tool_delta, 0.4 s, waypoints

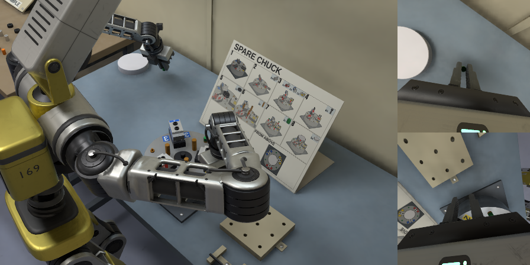R 55 929 808, 0 100 0, -87 0 -49, 26. L -138 983 1437, 19 90 38, 89 1 -45, 12. Base. Camera 1032, 0 68 74, 100 1 0

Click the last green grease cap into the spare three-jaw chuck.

R500500500 L415553438478500546488 B500500500
